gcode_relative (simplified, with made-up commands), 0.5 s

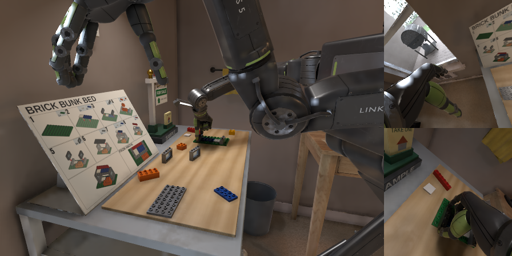R 380 -529 34, 2 0 -100, -40 -92 -1, 39, tips 16 9 124, 15 82 125, 6 45 63, -10 43 56, -22 42 51. L 582 135 337, 0 0 -100, -100 0 0, 96, tips 15 12 123, 21 -106 124, 4 -106 125, -13 -107 122, -28 -104 102. Base. Camera 510 443 348, -9 -96 -27, -100 9 0

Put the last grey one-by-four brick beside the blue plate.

T1 G91 G1 X2.2 Y3.4 Z15.3 A0.5 B0.3 C1.5 S46.4
T1 M100 (thumb) -1.1 -37.6 5.7
T1 M100 (index) -3.3 37.5 7.0
T1 M100 (middle) 0.0 0.0 1.1
